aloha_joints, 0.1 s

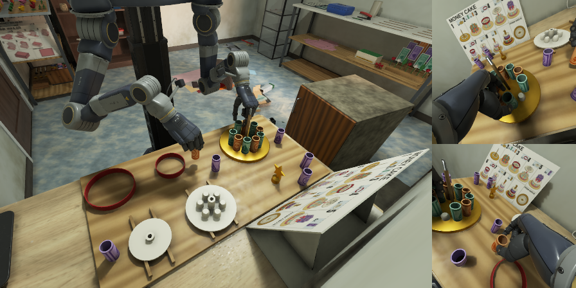R joints 43 43 -70 108 40 -75 29, 479 -56 110, -5 26 -96, 94 35 4, 11, tips 15 28 124, 15 65 125, 7 44 68, -10 40 61, -21 40 55. L joints 48 5 -45 126 13 -89 13, 426 174 96, 6 -25 -97, -99 -11 -4, 22, tips 14 -21 124, 15 -73 125, 6 -44 72, -10 -40 63, -22 -39 56. Torso joints 522. Base. Camera 946 -282 607, -60 40 -69, 52 85 5
[0.835, 0.092, -0.779, 2.199, 0.222, -1.549, 0.235, 0.23, 0.014, -0.021, 0.124, 0.015, -0.073, 0.125, 0.006, -0.044, 0.072, -0.010, -0.040, 0.063, -0.022, -0.039, 0.056, 0.746, 0.742, -1.226, 1.881, 0.705, -1.304, 0.509, 0.12, 0.015, 0.028, 0.124, 0.015, 0.065, 0.125, 0.007, 0.044, 0.068, -0.010, 0.040, 0.061, -0.021, 0.040, 0.055, 0.522, 0.000, 0.000, 0.000]

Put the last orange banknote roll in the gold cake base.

[0.865, 0.197, -0.735, 2.206, 0.326, -1.630, 0.243, 0.26, 0.014, -0.018, 0.124, 0.015, -0.075, 0.125, 0.006, -0.044, 0.074, -0.010, -0.040, 0.065, -0.021, -0.039, 0.058, 0.575, 0.812, -1.186, 1.900, 0.663, -1.372, 0.677, 0.00, 0.016, 0.041, 0.120, 0.018, 0.054, 0.122, 0.007, 0.044, 0.066, -0.010, 0.040, 0.059, -0.021, 0.040, 0.054, 0.521, 0.000, 0.000, 0.000]
